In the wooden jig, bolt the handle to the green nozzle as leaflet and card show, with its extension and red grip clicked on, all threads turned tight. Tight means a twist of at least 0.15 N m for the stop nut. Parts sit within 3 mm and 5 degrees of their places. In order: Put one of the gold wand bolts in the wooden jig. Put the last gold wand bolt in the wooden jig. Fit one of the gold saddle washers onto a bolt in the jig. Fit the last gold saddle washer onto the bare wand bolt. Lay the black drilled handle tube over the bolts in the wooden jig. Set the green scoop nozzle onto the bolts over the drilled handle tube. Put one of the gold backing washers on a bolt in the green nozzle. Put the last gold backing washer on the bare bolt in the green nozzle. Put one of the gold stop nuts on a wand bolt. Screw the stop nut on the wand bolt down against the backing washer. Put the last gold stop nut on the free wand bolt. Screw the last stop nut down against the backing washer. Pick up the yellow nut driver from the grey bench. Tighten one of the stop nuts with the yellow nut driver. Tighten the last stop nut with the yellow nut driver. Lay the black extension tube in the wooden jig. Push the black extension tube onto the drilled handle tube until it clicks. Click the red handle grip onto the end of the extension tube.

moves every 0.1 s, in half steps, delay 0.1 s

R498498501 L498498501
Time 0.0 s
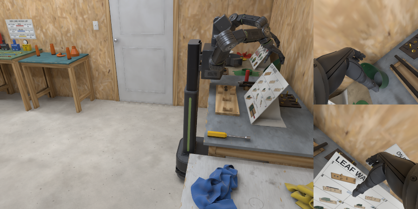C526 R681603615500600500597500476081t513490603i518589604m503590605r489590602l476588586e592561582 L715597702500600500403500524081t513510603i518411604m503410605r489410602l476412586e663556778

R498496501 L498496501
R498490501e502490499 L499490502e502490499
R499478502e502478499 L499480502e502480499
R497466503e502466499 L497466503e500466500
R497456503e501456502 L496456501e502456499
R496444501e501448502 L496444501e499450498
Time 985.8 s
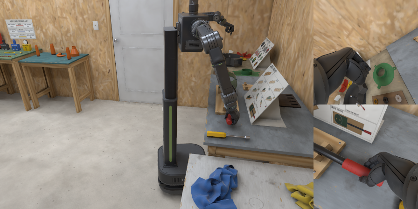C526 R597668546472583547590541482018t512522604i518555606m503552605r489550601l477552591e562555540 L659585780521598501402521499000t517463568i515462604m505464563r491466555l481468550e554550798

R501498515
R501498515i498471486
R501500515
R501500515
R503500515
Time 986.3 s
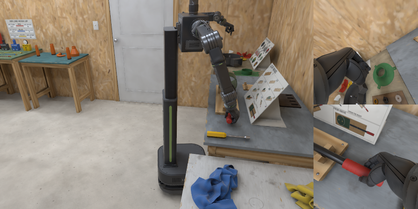C526 R598668549472583547590541482018t512523604i518555606m503552605r489549601l477552591e561555540 L659585780521598501402521499000t517463568i515462604m505464563r491466555l481468550e554550798

R503498515
R503498515
R501498515
R503500515
R503500515
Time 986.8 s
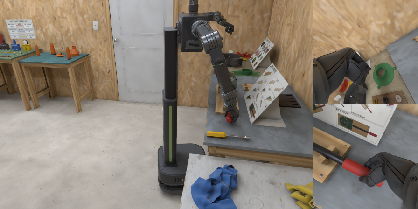C526 R598668552472583548590541482018t512523604i518555606m503552605r489549601l477552591e562555540 L659585780521598501402521499000t517463568i515462604m505464563r491466555l481468550e554550798

R501500513
R501498515
R501498515
R502498517
R504498519
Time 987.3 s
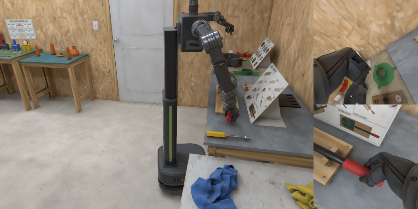C526 R599668555472583547590541482018t512523604i517555606m503552605r489549601l477552591e562555540 L659585780521598501402521499000t517463568i515462604m505464563r491466555l481468550e554550798

R505498524
R504498526
R506498528
R507496524t510539478i500471486l500498500
Rt511538478i500474488m501491495r501497499l501499500
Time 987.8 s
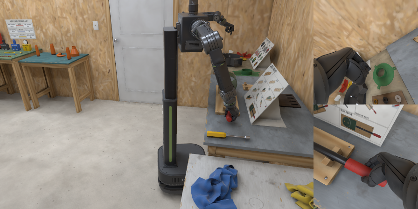C526 R599668556472584547589541481013t507526602i517553605m503550604r489548601l477552591e562555539 L658585779521598501402521499000t517463568i515462604m505464563r491466555l481468550e554550798

hold
hold
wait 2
R509496512
R508496508
R509496506
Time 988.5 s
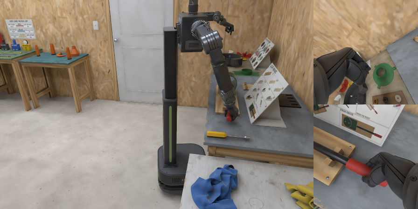C526 R599668557472583547589541481011t506527602i516553605m504549603r490546600l477552591e562554539 L658584779521598501402521499000t517463568i515462604m505464563r491466555l481468550e554550798

R507496504
R508496500
R507496497
R505498495
R506498493
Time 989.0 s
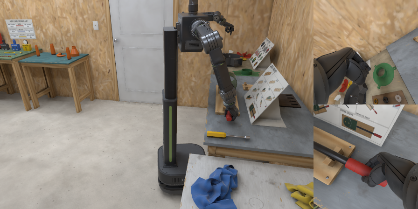C526 R599668557472583548589541482011t507527602i516553605m504549603r490546600l478551591e562555540 L658585780521598501402521499000t517463568i515462604m505464563r491466555l481468550e554550798

R504498491
R505498489500500500500
R505498489
hold
Rt507536479m500493497r500499500l499499500
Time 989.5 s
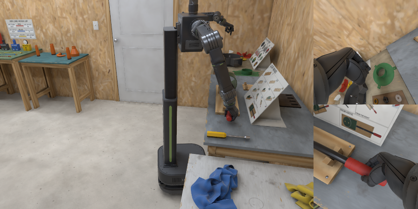C526 R598668556471583548589541482010t509528602i517553605m504548603r490546600l478551591e562555540 L658585780521598501402521499000t517463568i515462604m505464563r491466555l481468550e554550798

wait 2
Rr500499500l501498500
R507498495
R508498500
R509498504
R510498509
R512498511
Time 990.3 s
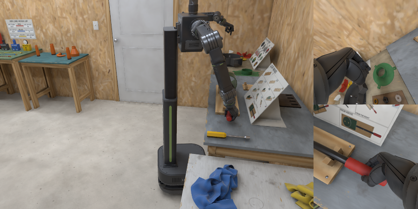C526 R598668556471583548589541482010t508528602i516553605m504548603r490545600l477551592e562555539 L658585780521598501402521499000t517463568i515462604m505464563r491466555l481468550e554550798

R513498515t507536479r500498500
R512498517
R514498522
R515498524t512536479r500497499l501498499
R515498526498498500500
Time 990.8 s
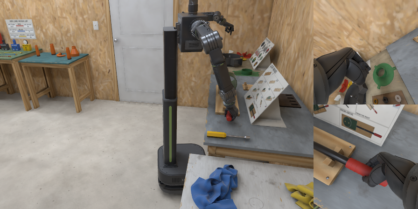C526 R599668557472583548589541481009t506528602i516552605m504547603r490544601l477551592e562555539 L658584779521598501402521499000t517463568i515462604m505464563r491466555l481468550e554550798

hold
R515496522500498498500m500495497r500499500l501499500
hold
hold
Rt513535480i501477489r500501500
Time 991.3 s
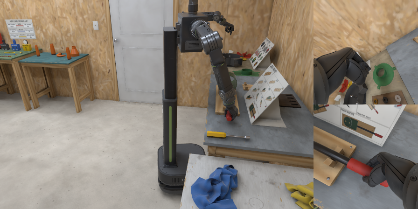C526 R599669558472584547589541480007t505529601i516551605m504546603r490543601l476550591e562554539 L658584779521598501402521499000t517463568i515462604m505464563r491466555l481468550e554550798

hold
R515496516
R514496511r500499500
R513496507
R513496505
